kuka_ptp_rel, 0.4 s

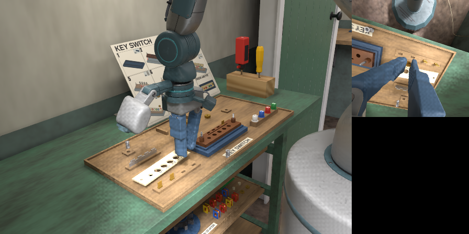R joints -35 27 132 2 20 10, 352 227 72, 0 1 -100, -39 92 1, 10. Torso joints 219. Camera -243 485 442, 85 -35 -40, -41 -91 -6

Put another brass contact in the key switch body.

PTP_REL {A1 14.89, A2 -1.49, A3 -3.32, A4 -0.41, A5 4.98, A6 -14.46}
GRIP(6.5)
